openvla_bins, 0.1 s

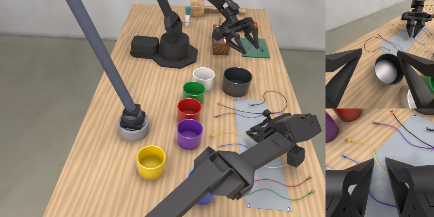R 280 74 887, -44 16 88, 78 -42 47, 21. L 310 -213 1005, 47 88 -9, -79 38 -48, 66. Camera 706, 0 -72 -70

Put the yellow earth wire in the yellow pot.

128 129 129 128 128 128 80 128 128 128 128 128 128 255
